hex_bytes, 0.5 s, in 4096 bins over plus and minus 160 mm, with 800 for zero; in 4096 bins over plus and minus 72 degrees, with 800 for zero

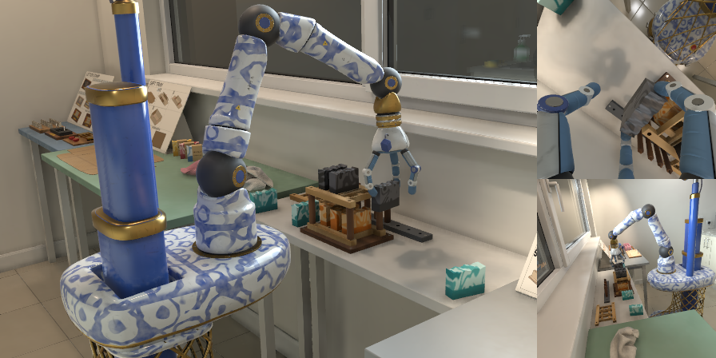R 278 457 1478, 5 99 -12, -69 12 71, 86, tips 0 -50 147, 45 25 146, -45 25 146. Base. Camera 627, -1 27 96, 100 5 0

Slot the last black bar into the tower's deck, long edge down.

7BBBEA4E67F287B8D17FB8008008007E480280181B7F9802800800800
